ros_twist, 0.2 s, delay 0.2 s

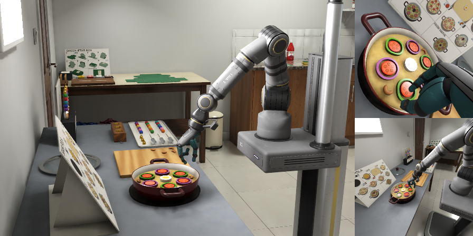R 428 99 905, -19 0 -98, 98 2 -19, 10, tips 12 24 105, 13 55 106, 5 37 62. Base. Camera 782 1509 1424, -21 -95 -24, -98 21 0

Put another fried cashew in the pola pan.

twist: {linear: {x: -0.009, y: -0.220, z: 0.002}, angular: {x: -0.01, y: -0.13, z: 0.16}}
gripper: {position: 0.010}
thumb: {thumb_x: 0.000, thumb_y: 0.000, thumb_z: 0.000}
index: {index_x: 0.000, index_y: 0.000, index_z: 0.000}
middle: {middle_x: 0.000, middle_y: 0.000, middle_z: 0.000}
cmd_vel: {linear: {x: 0.000, y: 0.000}, angular: {z: 0.00}}
